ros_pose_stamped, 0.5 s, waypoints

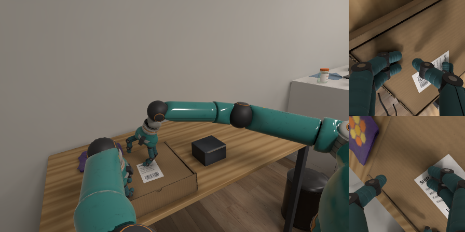R 758 -27 920, 50 7 -86, -85 -16 -50, 66, tips 0 -42 146, 12 41 147, -12 40 147. L 690 101 904, 26 -41 -87, 46 -74 48, 16, tips 0 17 145, 12 -16 146, -12 -16 146. Base. Camera 248 439 1362, 52 -76 -39, -84 -53 -9
right_pose: {position: {x: 0.7580, y: -0.0268, z: 0.9198}, orientation: {x: -0.741, y: 0.619, z: -0.176, w: 0.192}}
right_gripper: {position: 0.0656}
right_thumb: {thumb_x: 0.0000, thumb_y: -0.0422, thumb_z: 0.1459}
right_index: {index_x: 0.0115, index_y: 0.0407, index_z: 0.1465}
right_middle: {middle_x: -0.0115, middle_y: 0.0403, middle_z: 0.1465}
left_pose: {position: {x: 0.6905, y: 0.1013, z: 0.9039}, orientation: {x: 0.931, y: 0.265, z: 0.070, w: 0.240}}
left_gripper: {position: 0.0162}
left_thumb: {thumb_x: 0.0000, thumb_y: 0.0172, thumb_z: 0.1454}
left_index: {index_x: 0.0115, index_y: -0.0161, index_z: 0.1465}
left_middle: {middle_x: -0.0115, middle_y: -0.0162, middle_z: 0.1465}
base: {forward: 0.0000, left: 0.0000, turn_left: 0.000}

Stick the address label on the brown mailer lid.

right_pose: {position: {x: 0.7697, y: -0.0075, z: 0.9167}, orientation: {x: -0.741, y: 0.618, z: -0.178, w: 0.193}}
right_gripper: {position: 0.0669}
right_thumb: {thumb_x: 0.0000, thumb_y: -0.0421, thumb_z: 0.1459}
right_index: {index_x: 0.0115, index_y: 0.0422, index_z: 0.1471}
right_middle: {middle_x: -0.0115, middle_y: 0.0423, middle_z: 0.1464}
left_pose: {position: {x: 0.6910, y: 0.1019, z: 0.8955}, orientation: {x: 0.932, y: 0.265, z: 0.067, w: 0.239}}
left_gripper: {position: 0.0243}
left_thumb: {thumb_x: 0.0000, thumb_y: 0.0167, thumb_z: 0.1454}
left_index: {index_x: 0.0115, index_y: -0.0245, index_z: 0.1492}
left_middle: {middle_x: -0.0115, middle_y: -0.0227, middle_z: 0.1490}
base: {forward: -0.0001, left: 0.0001, turn_left: 0.000}
